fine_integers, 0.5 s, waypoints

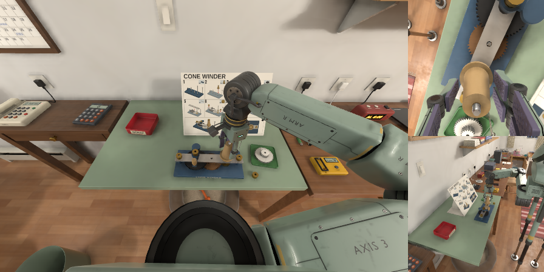R 536 -86 122, 0 0 -100, 93 37 0, 50. Base. Head 1 49. Camera 234 1 543, 66 1 -75, 1 -100 0
53631,-8630,12175,-17672,-25940,-13,5017,0,0,0,147,8541

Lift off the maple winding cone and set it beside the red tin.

53632,-8630,11675,-17673,-25956,-39,2613,-3,0,0,131,8539
